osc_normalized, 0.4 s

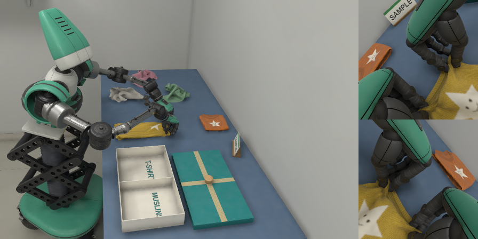R 619 5 22, -3 5 -100, 72 70 2, 0, tips 16 37 124, 22 52 126, 6 52 127, -13 47 122, -28 49 110. L 598 97 22, 0 -5 -100, -95 30 -1, 0, tips 16 -39 124, 22 -51 126, 3 -49 126, -13 -47 121, -27 -49 109. Base. Camera 652 -1448 990, 1 85 -52, 100 3 7

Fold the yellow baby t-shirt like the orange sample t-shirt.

[-0.038, -0.011, 0.176, 0.000, 0.000, 0.000, 1.00, 0.000, 0.000, 0.000, 0.000, 0.000, 0.000, 0.000, 0.000, 0.000, 0.000, 0.000, 0.000, 0.000, 0.000, 0.000, -0.037, -0.008, 0.172, 0.000, 0.000, 0.000, 1.00, 0.000, 0.000, 0.000, 0.000, 0.000, 0.000, 0.000, 0.000, 0.000, 0.000, 0.000, 0.000, 0.000, 0.000, 0.000, 0.000, 0.000, 0.000]
